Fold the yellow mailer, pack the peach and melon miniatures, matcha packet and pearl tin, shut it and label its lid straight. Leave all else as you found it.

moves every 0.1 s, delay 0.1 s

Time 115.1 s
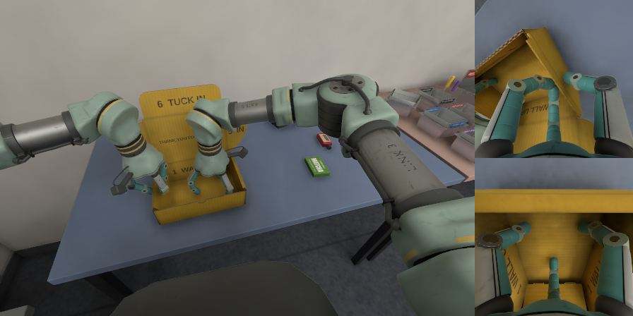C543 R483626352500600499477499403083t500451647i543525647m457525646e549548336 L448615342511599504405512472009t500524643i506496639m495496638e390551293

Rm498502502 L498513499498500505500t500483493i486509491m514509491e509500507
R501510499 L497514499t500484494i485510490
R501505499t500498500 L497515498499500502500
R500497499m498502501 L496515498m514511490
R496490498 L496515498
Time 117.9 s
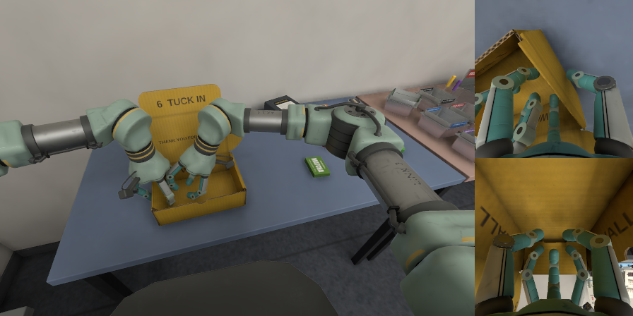C543 R462620346450585485483474405033t500474645i520512645m479512644e561567334 L448620341506600502404506472053t500531647i532483647m468483647e392552294

R492501497495500519500t500505499i493496498m507496498 Li499502500m506502499
R489502496497500513500t500497501i505503502m496502502 Lt500497499i497501499
R486504495t500498501 L500499499t500487496i483507495m515508494
R484505494 Lt500479492i473513489m524514489
R484506494 Lt500479491i474514488m523514488
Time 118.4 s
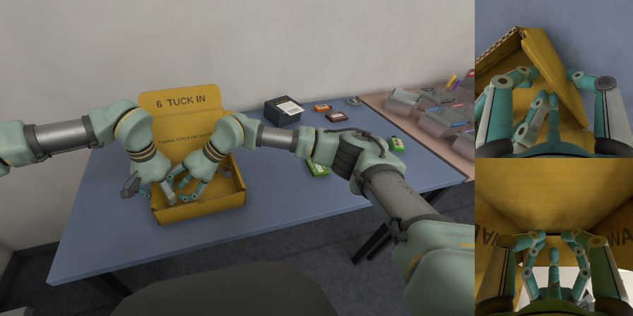C543 R457621344433572481490465407034t500475646i521512646m479512646e562576332 L449620341506600501404506472038t500527645i525486645m478486645e393552294

R486506495 Lt500486495i486509494m513509494
R489506495 Lt500491497i500502501m501503500
R493508496500500500500m495502503 Lt500494499i509498505m496499503
R495511496m492503504 Lt500495499i511495505m494497503
R496510496m490504505 L503497500t500496500i508496504m494496503
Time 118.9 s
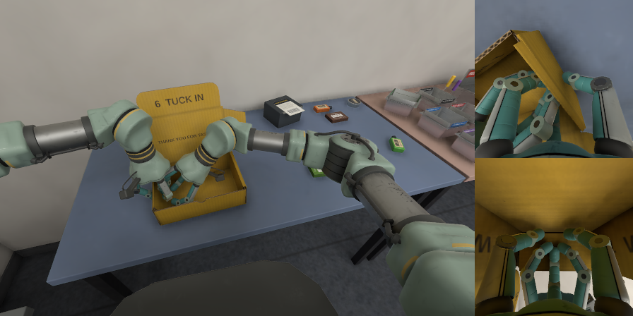C543 R453622343433571481490465407032t500474647i523513646m484511643e559578332 L448621341506600501404506472022t500524646i514492642m486492643e392552294

Rm489504506 Lt500507501i510494504m487492504
Rt500499500m486505506 Lt500507500i507495502
Rm485507506 Lt500507500m493496502
Rt500497501m485507506
Rm484508505
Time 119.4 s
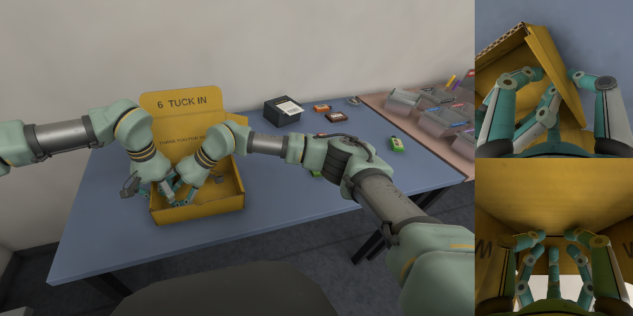C543 R452624343432571481490465407031t500476646i522514646m482510645e559579332 L449620341506600501404506472046t500533647i525485646m473485647e392552294

Rt500495501m484508505 Lt500498500
Rt500495502m483509505
R497503496500503499500t500494502i502499501m482509505 L499497498501501497500t500496499
R496503495500506499500m481510505 L497495498502503493500t500496499
R496503494500507499500t500493502i502498501e500500500 L496492497503505490500t500495499
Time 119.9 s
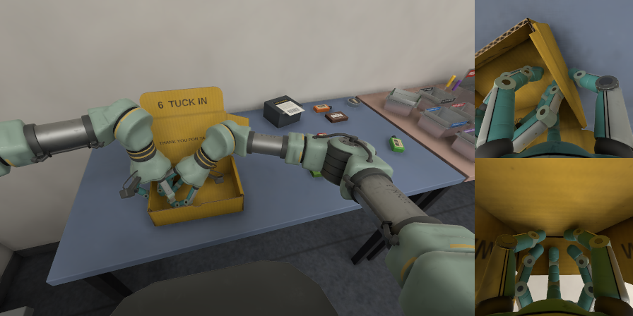C543 R452624343432571482488465407032t500476646i522514646m480511646e559579331 L448620341507600502404508473047t500534647i526485646m473485647e391553293

Rm482510504e498498501 L496490498503506488500t500493499
Rt500492502i503499500m483510503 L496487498504505486500
R498503497 L497483498504503482500t500490498
Rt500491503i504499501 L497480498505501479500t500489497
Ri504499501m484510503 L496480499505500477500t500488497
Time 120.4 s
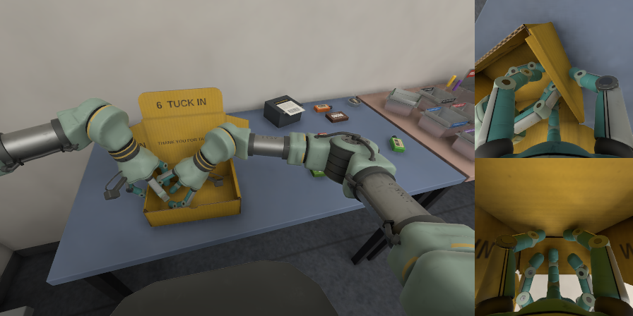C543 R452624342431571486483466408034t500476645i522513646m477512647e560578332 L447615340528596506406529480048t500536648i526485646m473485647e381557284

Ri504499501m484510503 L496481499505500476500t500487496
Rt500490503 L496483499505500476500t500486496
Ri504500501 L496487499505500476500
Rt500490503i505500501m485510502 L496490499505500476500t500485495
L497493499506500476500t500484495
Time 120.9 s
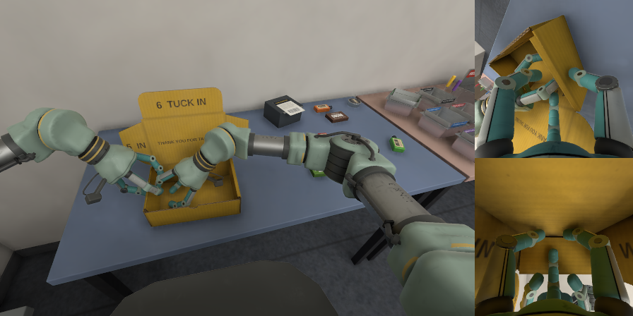C543 R452623342431571486483466408035t500475646i522513646m476513647e560578332 L445610340559579512422561483048t500535648i526485646m473485647e373567272

Rt500489503m486510502 L497495499506500476500t500483494
R500502497i505501501 L497497499506500476500t500482494
R499499497499500499500m488509503 L497498499505500476500
R499498497t500489503 L498499499505500476500t500483495
Rt500489503m489509503 L499501499505500478500t500484495
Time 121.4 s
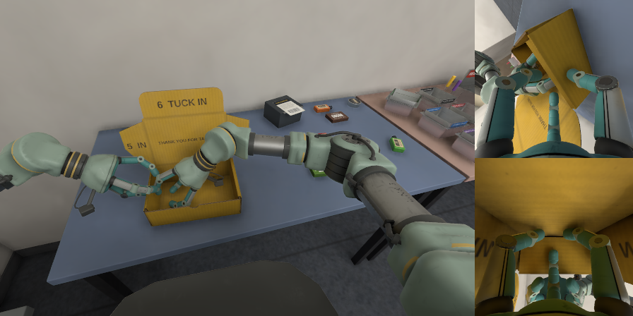C543 R452623342432572486483465408038t500474646i523512646m475514647e561577332 L442609340583553518448585488045t500530646i526485646m473485647e370579262

L500504499505500480500
R498502497i503501501 L501506499504500483500
R498503498i500501500m489509503 L503509499t500491498
R498504498t500499500i497500499m495503502 L504510499501500496500t500496499
R498505498t500507498i491497497m504497499 L505512500500500501500t500500501
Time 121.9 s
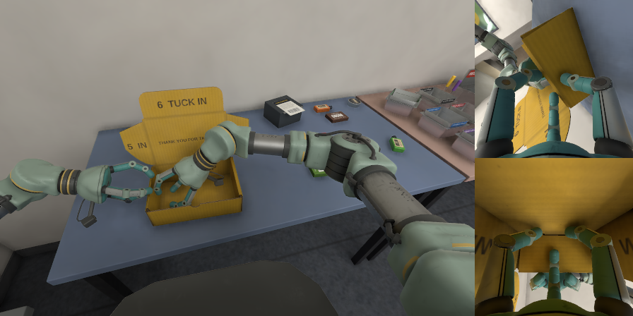C543 R452623343432572486483465408042t500470648i526514647m476515647e560577332 L441612340593532520469595493037t500518642i526484646m473483647e372588259

Rt500512496i487494495m510493496 L505515500499501504500t500504502
Rt500514495i486492494m514491494 L505518500499501505500t500508504i501504500m501504499
Rt500508497i491495497m510494496 L505520500498500506500t500512506i500506500m502506499
Rt500493503i508505504m492504504 L504519499t500513506i499508500m501511499
Rt500490504m486508506 L504517499t500514506i498512500m501515499
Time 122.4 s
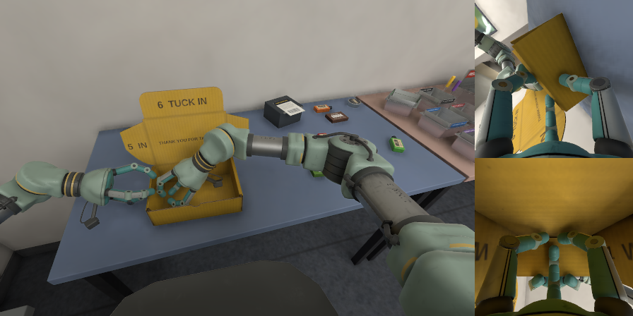C543 R451624342432572485483465408012t500483643i512507642m489507642e559578333 L441615340591536520464593493048t500521644i527473647m474473647e372588260

Rm488507505 L504515499499500502500t500512504i497516499m501518498
Rt500493502m492505502 L504513499t500511503i497518499m502520498
Rt500493502m493504502 Li497519498m502521497
Rt500493502i503501501m492504502 Lt500506501i496521498m502523497
Rt500493502 L503513499498500505500i496522498m503524497
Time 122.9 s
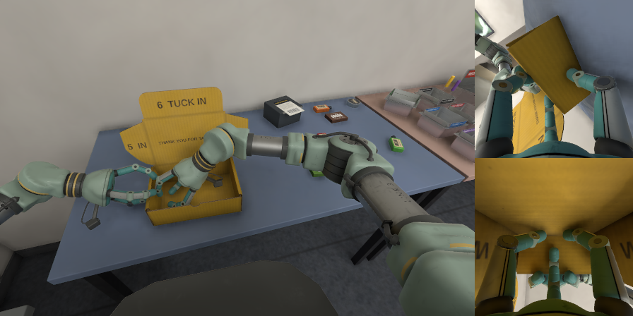C543 R451624343432572486483465408031t500477646i521513646m480512646e559578333 L441616341591537520463593493055t500533648i526474647m474474647e372588261

Rt500492502i503500501m492504502 L503514499496500511500t500502500i496522497m503524496
Rt500492502 L503514499495500517500i496523496m504525496
Rt500492502i503500500m491505502 L501515498495500519500t500499500i496523496m504525496
Rt500492502i503500500 L500516498495500520500t500497499i496522496m503525496
L499515498495499520500t500496499i498522496
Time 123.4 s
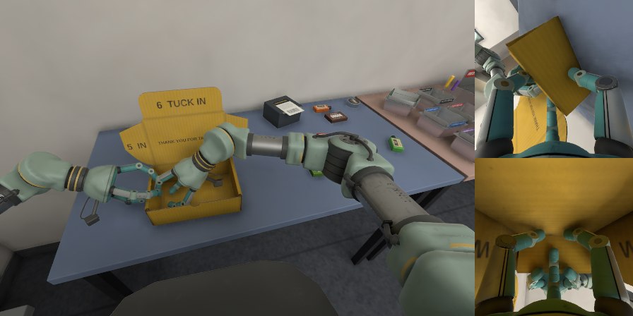C543 R451623343431571486483465408035t500475646i522514647m477513646e559578333 L441616341583553518448585490048t500534648i525482646m474482646e370581264

Rt500491503 L497514498495499516500t500496499i499522496m503521496
Ri503499501
Rt500491503 Li500519497m503518497
Rt500490503 Lm502517498
Li500516498m502516498
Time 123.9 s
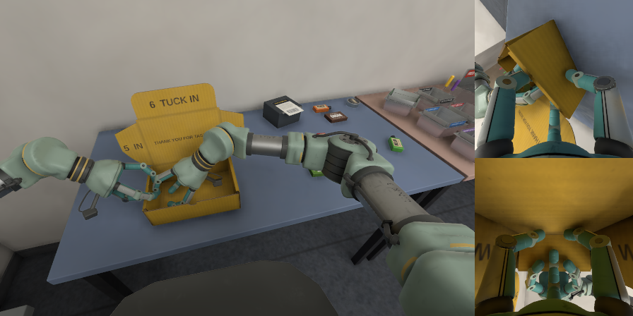C543 R451623343431571486483465408037t500475646i523513646m475514647e558578333 L441616341574566516436576487041t500530647i525488645m475488645e370576267

Li499515498m501515498
Rt500489503m496503501 L498517497498500505500i499515498m501515497
L498518497497500509500i499514498m501514498
Rm497503501 L499518498496500514500
Rt500489503i504500500 L499519498495500515500i499513498m501513498
Rt500489503i503500501 L498518498496499513500
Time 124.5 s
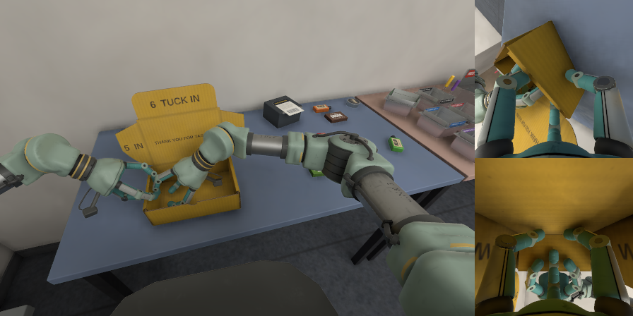C543 R451623343431571486483465408038t500474646i523513647m476514646e558578333 L441616341567573515429568486042t500530647i526487646m474487647e371572270

Lm501512498
Rm497502502 Li499512498
Lm501511498
Rm498502502 Li499511499m500511498
Ri502500500 L497516497498500501500i499510499m500510498
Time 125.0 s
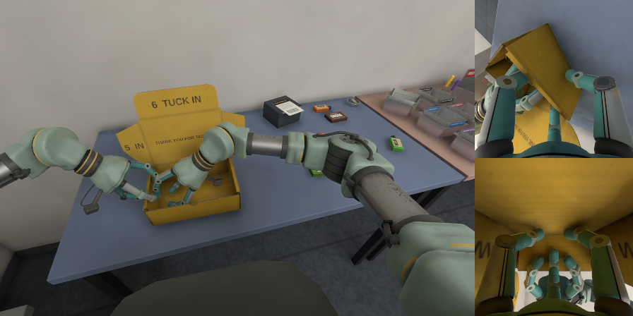C543 R451623343431571486483465408038t500473647i524513647m476514647e558578333 L441617341561578514423562484042t500530647i526488646m475487646e371570271

L501509498
Rm498502501 L507498499498500499500i499509499m500509499
R498505499i501500500 L508488499500501495500
R495506498500501499500 L503480499501501489500i500506499
R495505497t500491502 L497478498503500483500i502504499m499504499
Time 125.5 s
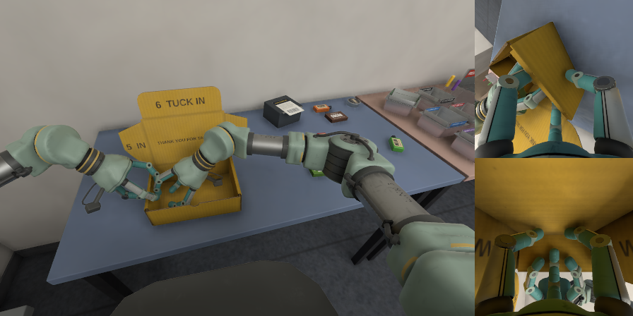C543 R451623342431571486483465408038t500473647i525513647m478514647e559577332 L444614340563577513425564484040t500530647i526494646m474494646e372570270

Ri500499500 L494481497504500479500i501494501m500494501
Rt500492502i499499500m496501500 L493490498505500477500i500490501m500490501
Rt500493502 L494496498505500477500i500490501m500490501
R499503497t500494502i499500500 L495500499505500478500t500495498i500494500
R499500497m495501501 L496503498504500479500t500494498
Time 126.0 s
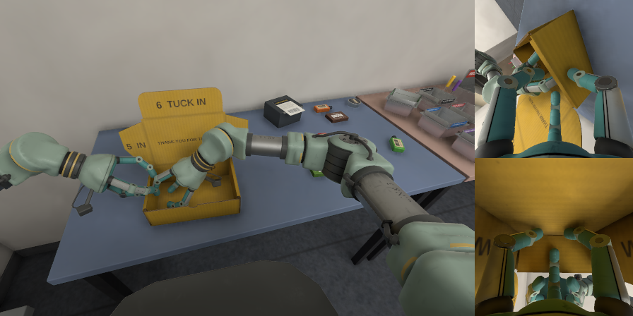C543 R450623342431571487482466408038t500472647i524513647m478514646e559578332 L442609340583552517449585489045t500534648i526487647m474487646e370579262

R498499497t500495502 L497506498504500481500t500494498
L498509499503500484500t500494498m500499500
R499499498t500497501 L500511499502500489500t500495499
Rt500498501m494502502 L502514499501500494500
R499500498t500499500m493503502 L504515500t500500501
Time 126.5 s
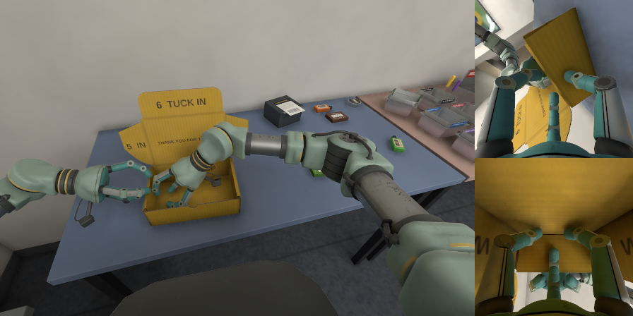C543 R450623342432572487482466408038t500470648i523513647m479512646e559577332 L439611339593530520471595494041t500525644i526485646m474485646e372588259

R499501498t500500501 L505517499t500503502
R499503498t500501500 L505520499t500505503i500503500
R499504498 L506522499t500507503
R499505498t500501499m492504501 L506521499t500507503i499509500m501506500
R499504498t500501499 L506518499t500508503i499513500m501510501
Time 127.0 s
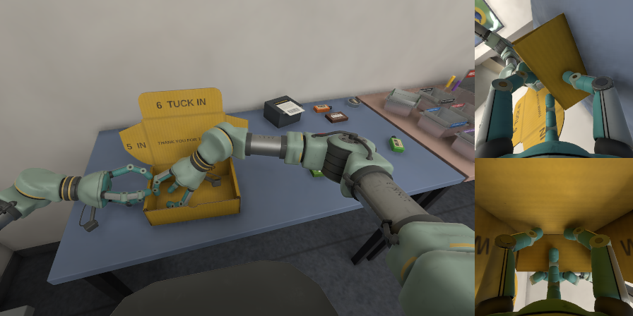C543 R450623343431572487482466408037t500472647i523513647m479512647e559578333 L439615340594527520473596495050t500525645i527474647m474474646e373591259

Li498517499m501514500
Rm492505502 Lt500506502i498520499m501517500
Rt500500501 Li497522498m501519499
Lt500506501i498523498m501520499
L505510499499500502500t500515500i506520498m492517499
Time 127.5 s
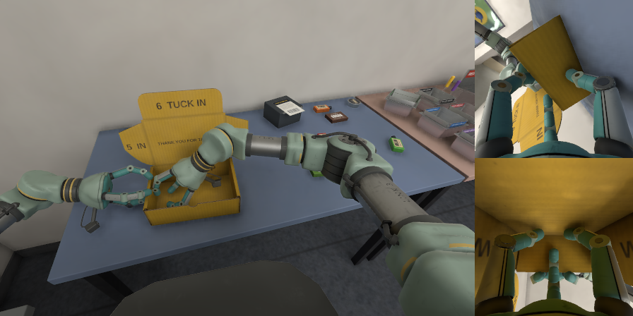C543 R450623343431571487482466408036t500474646i523513647m478513646e559578333 L439616340594526520474597495055t500531647i527472647m475472647e373591260

R498503497499501499500m492504502 L502502499500500501500t500517499i508520498m489516499
R497503497m491504502 L501499499t500514499i509519498m487516499
R497503497499502499500 L500499499t500501499i510518498m487514499
L498496499499501503500t500495500i510514499m485512499
L495489498498502504500i512512499m484510499
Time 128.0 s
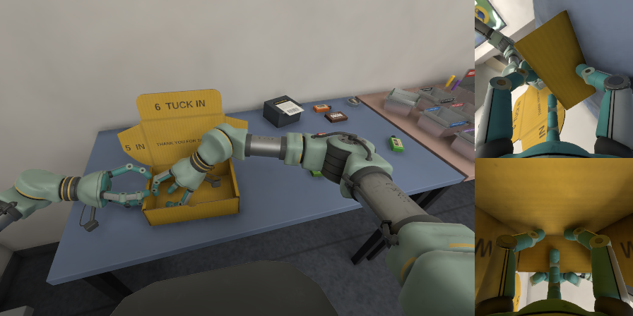C543 R449623343431571488481466408036t500475646i523513646m477515647e558578332 L439613340595525520475597496060t500547647i529482645m471483645e372590259

Rm492502501 L494487498498503504500t500496500i512510500m485508500
R498503497i500499500 Li511507500m488506500
Rt500496501m494501501 Li505499501m499496501
Rt500495501m494500501 Li498491502m507490502
Rm495500501 Li495490501m509489501
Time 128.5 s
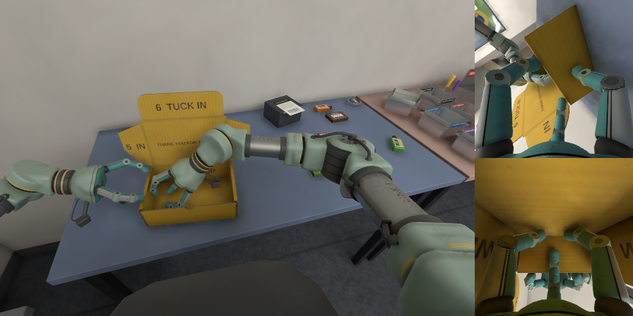C543 R449623342431571488480466408036t500476646i522514646m475515647e558578332 L437610339594529517472596495071t500541647i543492645m456490646e372587259

Ri501499501 Li495492501
R501499499t500494502m496500501 L500497499500500501500i496494500m503496500
R509482500i502499501 L497486498499500508500i498496500
R517462502m497500501 L493475498498500515500m501499500
R524447503500502498500t500499501i501500500m501500500 L495467498497500520500
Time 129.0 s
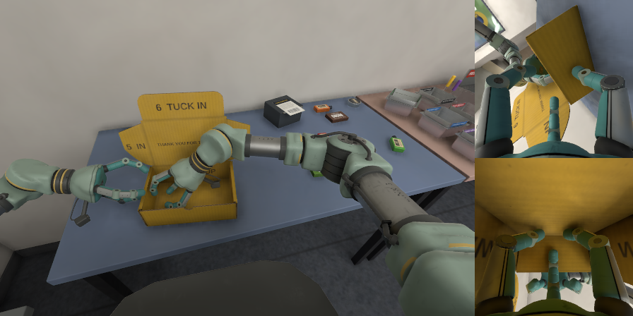C543 R451621342431572488480465408041t500471647i523512647m472514648e561575333 L437608339593533517467594494067t500541647i536480647m464479647e370582259

R529445502499504497500t500502499m504499499 L501468498496500521500
R535454501498507493500t500503499m505499499 L506470499496500522500
R541463502497511490500 L506474500497500521500
R545472502496514487500 L505482500498500514500
R548475503496515486500 L502491500499500507500
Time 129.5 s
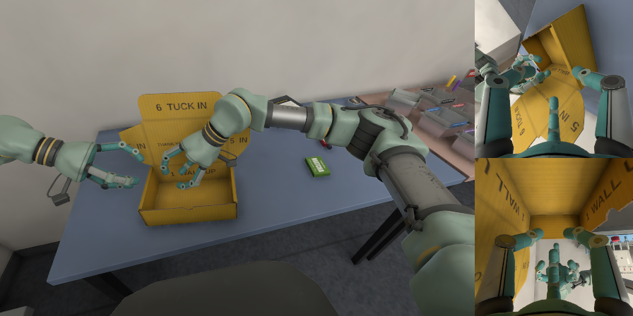C543 R465601344437578493468466412038t500473647i524512647m476513647e572558333 L436596339577562515439579489067t500541647i536480647m464479647e368567264

R549476503496516485500 L501497499
R546477502496515486500
R532484501497510490500
R516492500498505495500
hold
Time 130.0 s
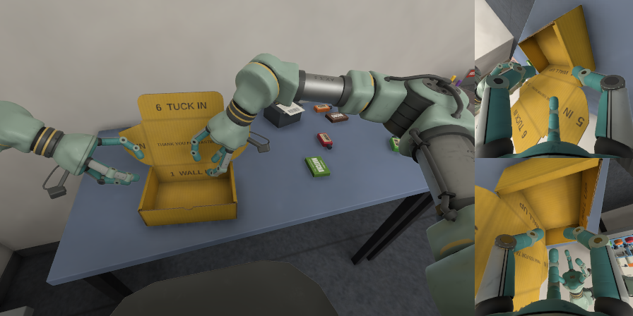C543 R484592346452588500444470423037t500473647i524512647m477513647e581546331 L436595339575564514437576488067t500541647i536480647m464479647e368566265

hold
hold
hold
hold
R502498498
L501499498
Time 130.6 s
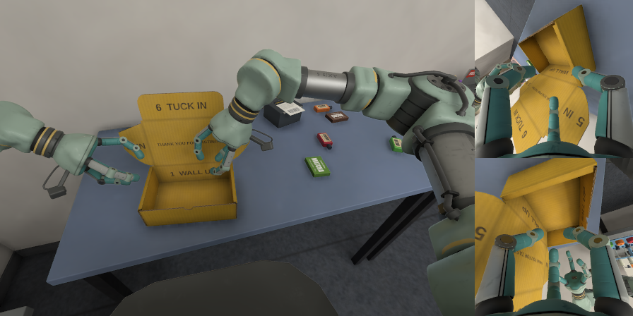C543 R484592345453588500443470423037t500473647i524512647m477513647e581546331 L436595339575564514437577488067t500541647i536480647m464479647e368566265

R502498498
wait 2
R501499499
hold
R513499500501501499500t500493500i506505500m493504500 L494497497501500504500
R533499501502503498500t500489500i510507500m490506500 L482496494502499510500
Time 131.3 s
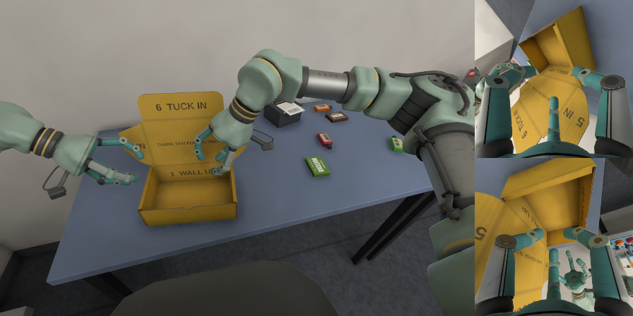C543 R485592345453588500443470423039t500472647i524513647m476513647e582546331 L436595338575565514436576488067t500541647i536480647m464479647e368566264

R552498502503504497500 L470494491503498516500
R562499501504505497500t500494500 L465494489503497519500
R564499502504505496500 L463494489503497519500
R563499502504505496500e547496472 L462495489503496519500
R562498503503505496500e544494470 L463496490503497519500
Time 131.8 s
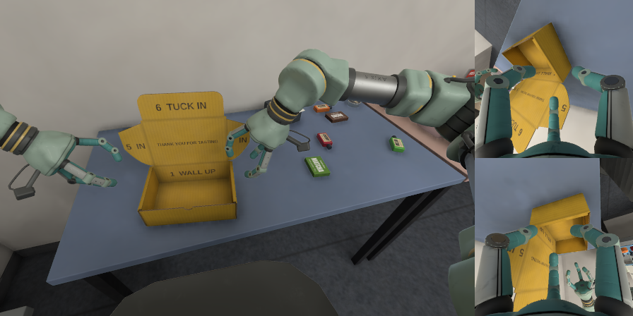C543 R511592347458590508436477426060t500462647i533519647m467519647e602545321 L420594335555581520419557488067t500541647i536480647m464479647e364558257

R562499502503505496500 L462496490504497520500
R562499503503505496500 L463495490504497520500
R562499502504505496500 L463495489504497520500
R562499503504505496500 L463495489503497519500
R562499502504506496500 L463495489503497519500
